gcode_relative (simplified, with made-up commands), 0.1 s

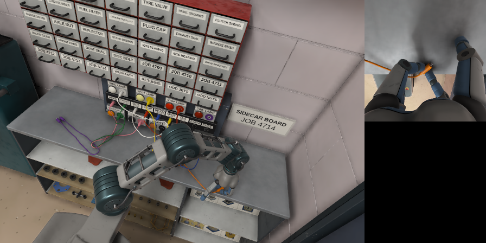R 515 -365 718, 1 -1 -100, -66 -75 0, 7, tips 0 -13 156, 97 0 156, 0 13 156, -98 0 156. Base. Camera -83 -232 1644, 70 12 -70, 30 -94 14

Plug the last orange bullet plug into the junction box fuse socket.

G91 G1 X-0.4 Y0.5 Z-0.1 A-3.0 B-3.6 C0.0 S0.0
M100 (thumb) 0.0 -1.5 1.0
M100 (middle) 0.0 2.6 1.5
